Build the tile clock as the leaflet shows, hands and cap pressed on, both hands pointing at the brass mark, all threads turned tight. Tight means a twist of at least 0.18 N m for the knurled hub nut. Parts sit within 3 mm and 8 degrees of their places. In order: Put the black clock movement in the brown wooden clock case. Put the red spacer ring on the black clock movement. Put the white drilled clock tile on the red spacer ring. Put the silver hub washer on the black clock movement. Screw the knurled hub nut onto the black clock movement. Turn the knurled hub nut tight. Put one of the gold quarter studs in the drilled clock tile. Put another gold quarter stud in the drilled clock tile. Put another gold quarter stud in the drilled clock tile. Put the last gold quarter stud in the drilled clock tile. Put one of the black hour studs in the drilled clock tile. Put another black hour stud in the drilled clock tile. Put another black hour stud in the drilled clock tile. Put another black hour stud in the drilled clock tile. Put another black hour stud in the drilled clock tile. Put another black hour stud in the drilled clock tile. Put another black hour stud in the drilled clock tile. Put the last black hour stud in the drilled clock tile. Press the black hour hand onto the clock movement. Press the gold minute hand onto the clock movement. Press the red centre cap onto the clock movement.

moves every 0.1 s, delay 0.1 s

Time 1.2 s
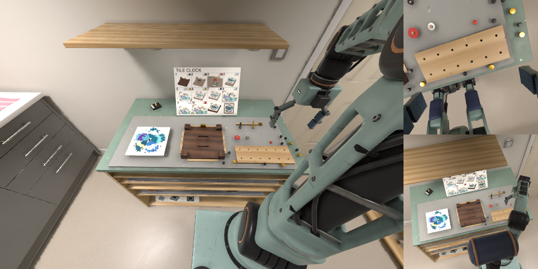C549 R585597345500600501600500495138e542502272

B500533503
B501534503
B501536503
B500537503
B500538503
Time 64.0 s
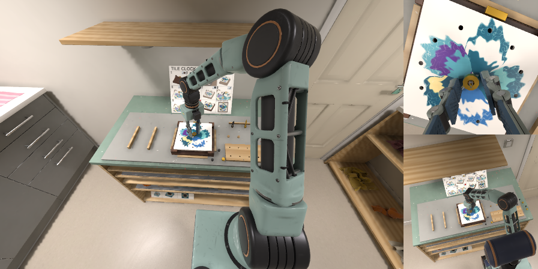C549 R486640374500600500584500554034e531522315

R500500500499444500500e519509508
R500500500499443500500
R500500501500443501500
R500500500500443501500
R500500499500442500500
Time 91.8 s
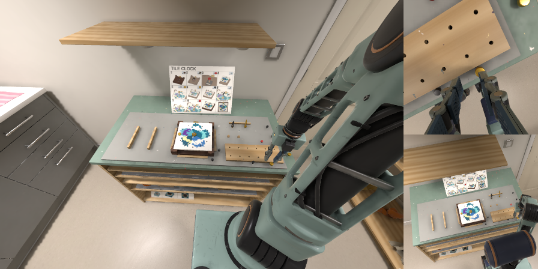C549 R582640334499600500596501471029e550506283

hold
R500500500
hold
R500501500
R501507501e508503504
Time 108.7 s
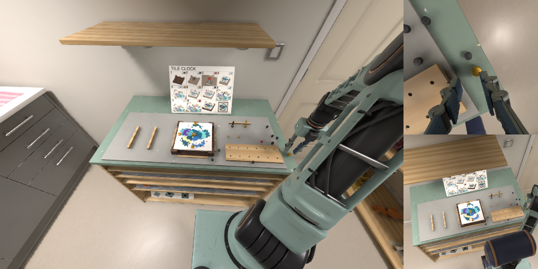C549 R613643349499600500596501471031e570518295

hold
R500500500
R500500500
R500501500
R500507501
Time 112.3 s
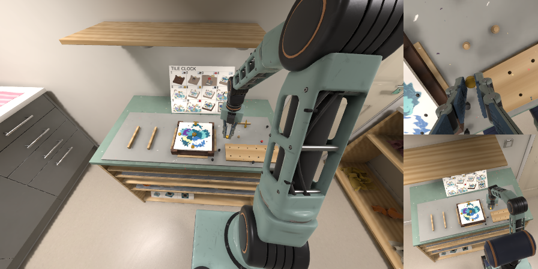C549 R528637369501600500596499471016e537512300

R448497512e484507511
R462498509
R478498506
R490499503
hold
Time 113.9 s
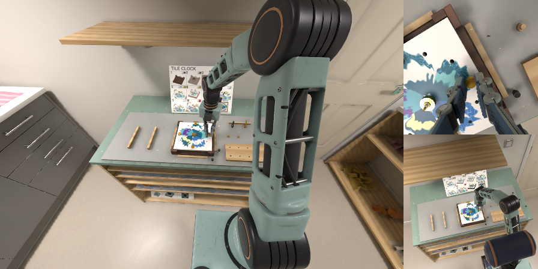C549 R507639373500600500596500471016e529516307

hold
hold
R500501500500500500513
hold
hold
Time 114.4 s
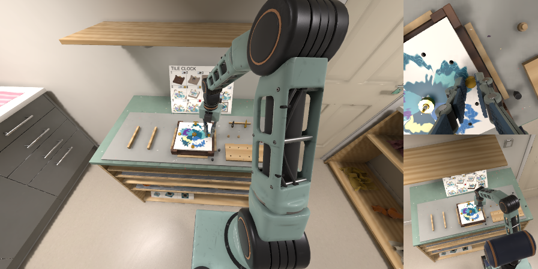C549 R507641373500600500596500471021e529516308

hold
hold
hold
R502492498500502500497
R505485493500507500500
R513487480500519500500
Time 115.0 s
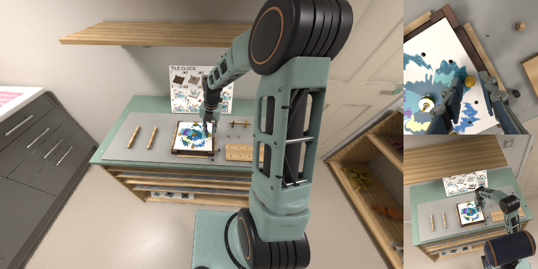C549 R508638373500600500595500469026e529516307

R521494467500530500500
R525500461500536500500
R524504462500535500500
R516509475500524499500
R509512487499512499500
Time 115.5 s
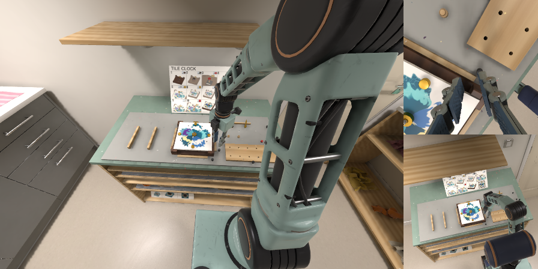C549 R519637356500600501564501423026e531508293

R503509496499504500500
R501503499
hold
hold
R500507500
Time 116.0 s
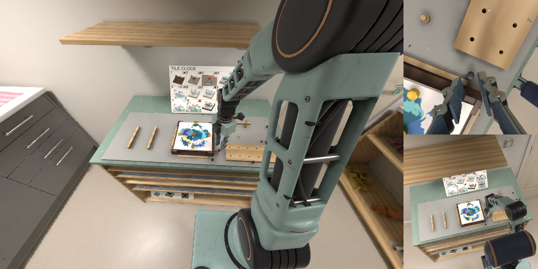C549 R521640353500600500559500419026e531508292

R500514500
R500516501
R500515500
R500509500
hold
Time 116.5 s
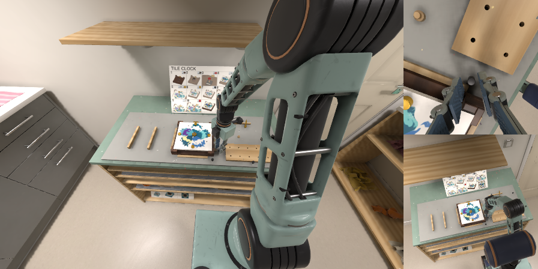C549 R521647353500600500559500419026e530510297

hold
R500500500500500500480
hold
hold
hold
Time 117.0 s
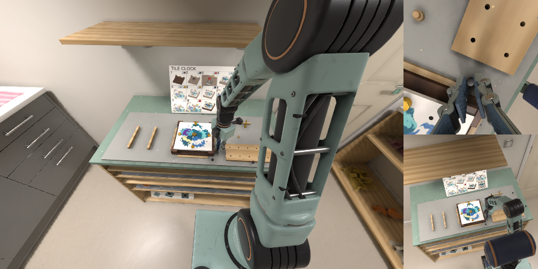C549 R521647354500600500559500419013e530510297

hold
hold
hold
hold
R499492500
R496482502500499500500
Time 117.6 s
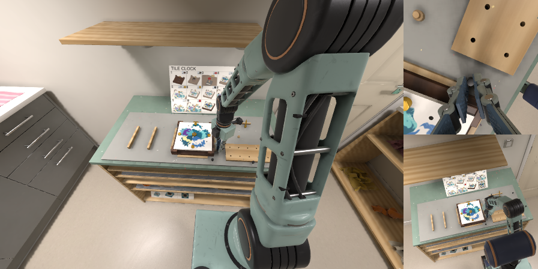C549 R521647353500600500559500419011e530510297

R487470509500496500500
R475463517500492500500
R462466524499487499500
R452474530499484500500
R447488534499482500500
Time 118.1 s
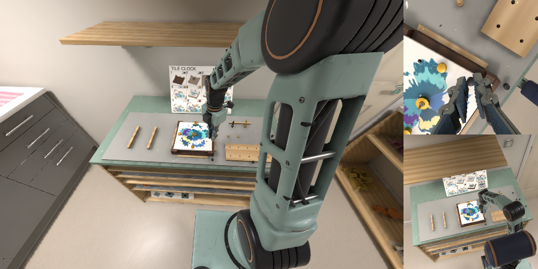C549 R508630362501600500570500429011e528508293

R444497536500481500500
R443501536501481501500
R444502535501482501500
R450507532501483501500
R458513527501486501500
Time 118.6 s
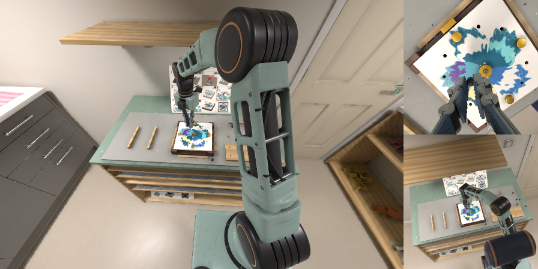C549 R478629380501600499590499457011e517520310

R475517516501492501500
R492517505
R500511500
hold
R501500501500500500500
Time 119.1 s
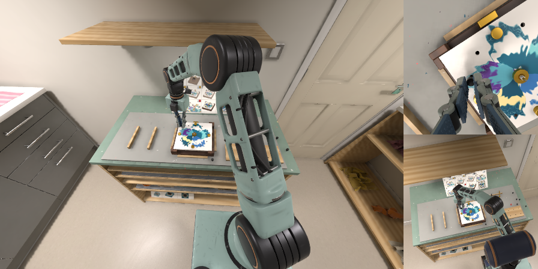C549 R469636386500600500594500466011e511529318

R501500500
hold
hold
R500502500
R500504499
R500506499
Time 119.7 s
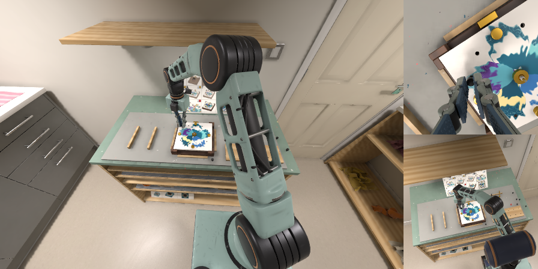C549 R469636386500600500594500466011e511529318

R500507499e502502503
R500509500e502503504
R501509500
hold
hold
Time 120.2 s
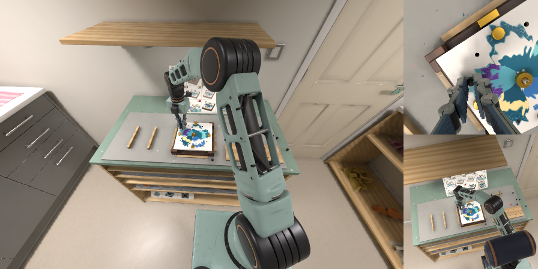C549 R469640385500600500594500466011e511530320

hold
hold
R500502500500500500512
hold
R500501500
hold
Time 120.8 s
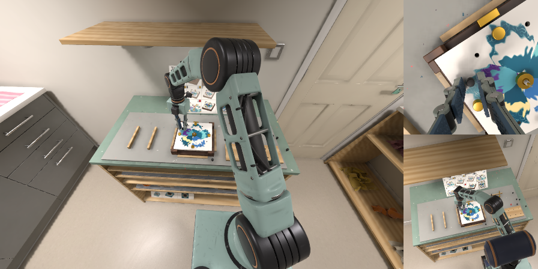C549 R469641385500600500594500466023e511530320

hold
hold
R501492499
R504484495500499500500
R515478482500498500503
R527477470500498500500
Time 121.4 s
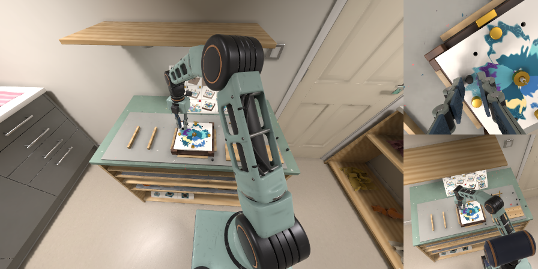C549 R470637384500600500594500467023e512528318

R537483459500497500500
R541491453499496500500
R543497451499496500500
R543499451499496499500
R543500450499496499500
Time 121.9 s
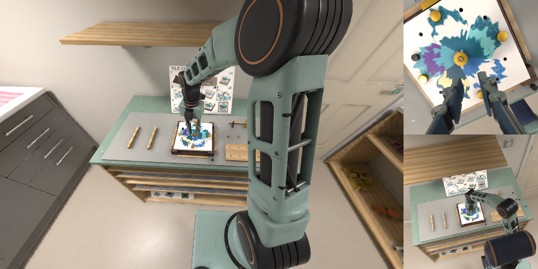C549 R489630363499600501596501472026e524511298

R541502452499496500500
R537512459499497500500
R528522469499498499500
R515524483
R504519494
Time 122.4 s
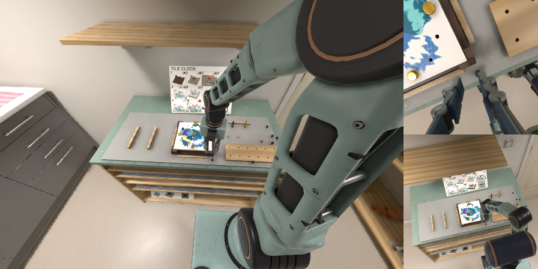C549 R510635340500600501598501478026e531504280

R500511500
hold
R500500500
hold
R500501500
R501507500
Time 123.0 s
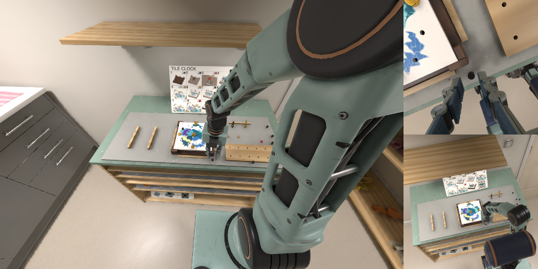C549 R511641339500600500598500479026e530505284

R501513500499500500500
R500516500
R500515500
R500509500
hold
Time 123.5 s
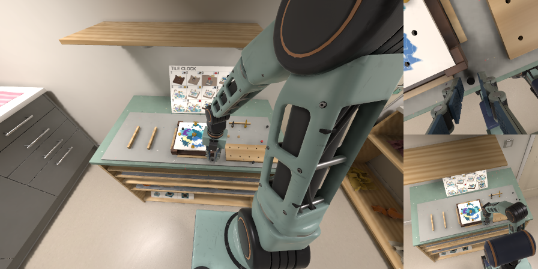C549 R511647339500600499598499479026e530507290

hold
R500500500500500500480
R500500500
hold
hold
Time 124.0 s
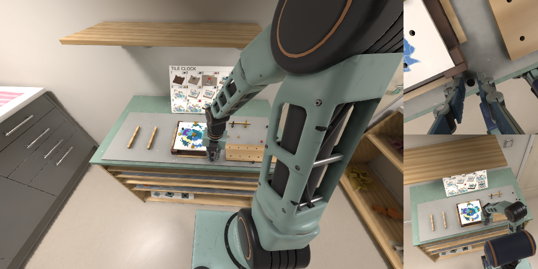C549 R511648339500600499598499479016e530507290

hold
hold
hold
hold
R500493500
R500483500
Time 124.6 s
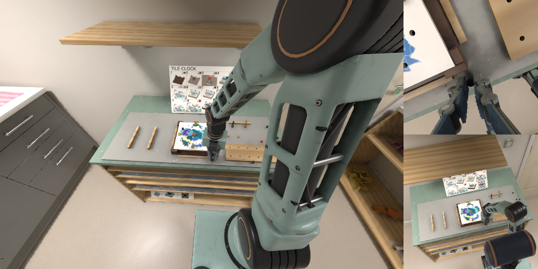C549 R511648339500600499598499479011e530507290

R500468501
R497458505
R487463521500500500500
R476477539
R469491551
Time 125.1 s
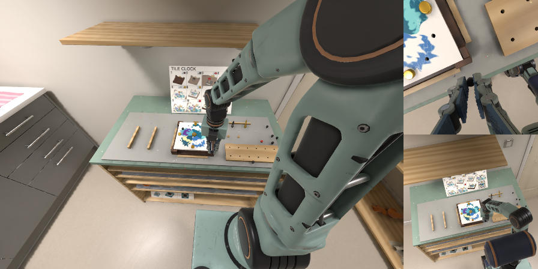C549 R509631343500600501598500479011e530504280

R467498554
R466500554
R467501554
R467501554
R467503553
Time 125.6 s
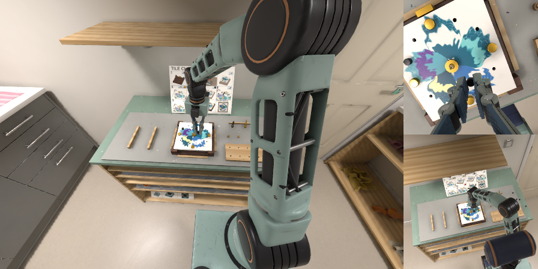C549 R491628370501600499598499479011e524514303

R470508548
R476514540
R486516523
R496516508
R500510501
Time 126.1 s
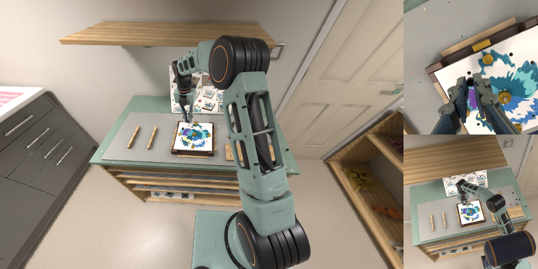C549 R477632392501600498598499479011e515531321

hold
hold
hold
R500502499
R500504500
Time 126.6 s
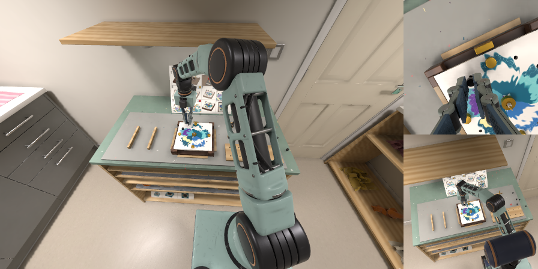C549 R477636393500600500598500479011e515531322

R500506500
R500508500
R500509500
R500509500
hold
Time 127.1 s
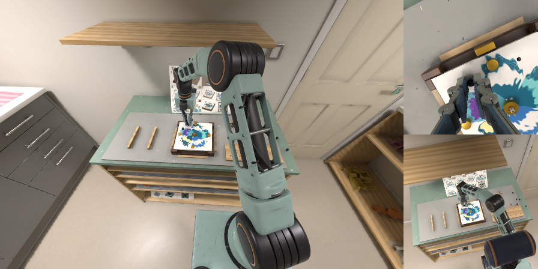C549 R477640393500600500598500479011e515532323

hold
hold
hold
R500501500500500500513
hold
hold
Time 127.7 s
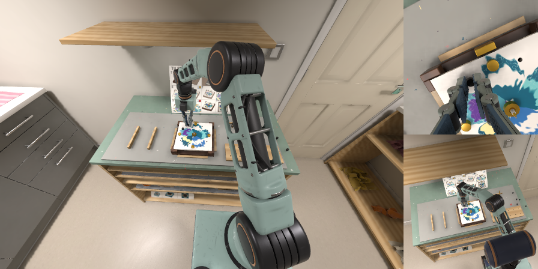C549 R477641393500600500598500479014e515533323

R500500500
hold
hold
R502492498
R508485495
R524484484e519480485
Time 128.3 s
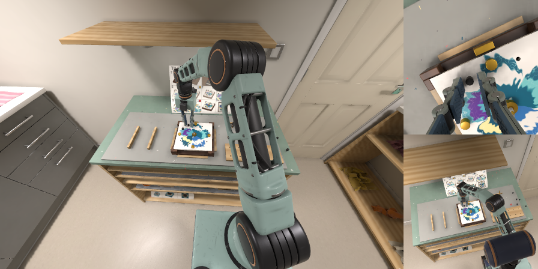C549 R478639392500600500598500479024e515532322

R540490473
R551495466
R554498462
R555499461
R556499461
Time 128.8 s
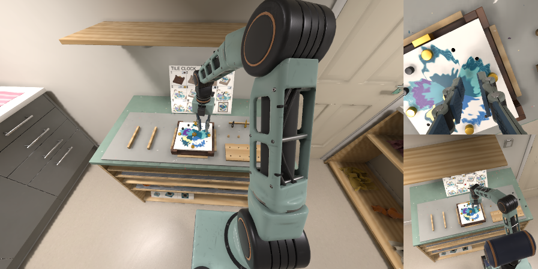C549 R499635378500600501598500479024e528518309

R556500461
R556500461
R556500462
R556500462
R556500462
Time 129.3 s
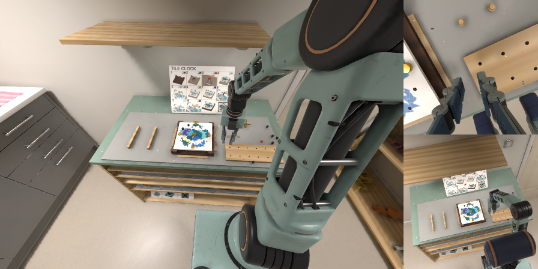C549 R533635355500600501598500479024e538507291

R555500462499500500500
R553502463
R546505468
R529511480
R512514492
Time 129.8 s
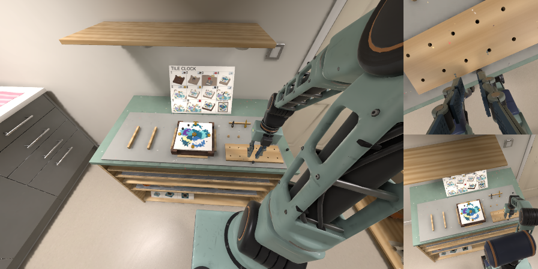C549 R561636336499600501598501479024e542504278

R503510499
R500504500
hold
hold
R501507501
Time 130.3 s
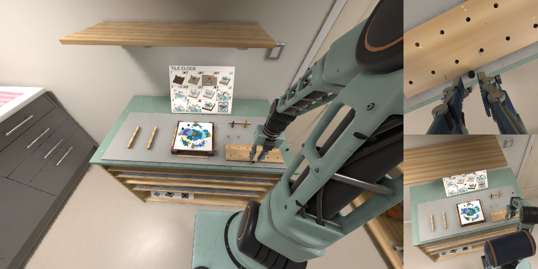C549 R562640335500600500598500479024e544504280

R502514501
R501517501
R500516500
R500510500
hold
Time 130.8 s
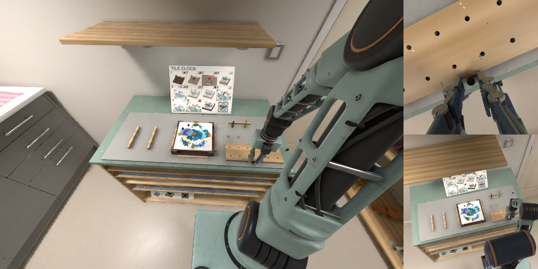C549 R562647335500600500598500479024e547506286

hold
R500499500500500500482
hold
R500500500
hold
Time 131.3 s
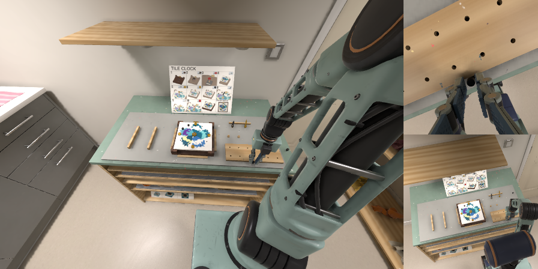C549 R563647336500600500598500479013e547507286

hold
hold
hold
hold
R498492501
R493483502
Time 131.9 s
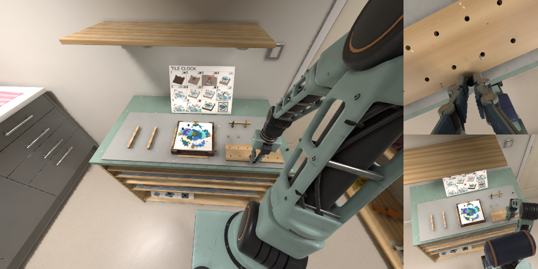C549 R563647336500600500598500479011e547507286

R480475506
R465471511
R451477516
R441486519
R437495521
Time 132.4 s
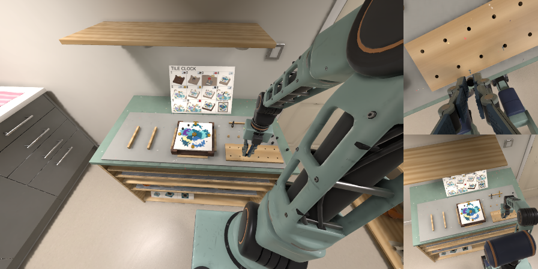C549 R548635340501600500598500479011e539503278

R437499521
R437501520
R437501520
R435501521
R436501521
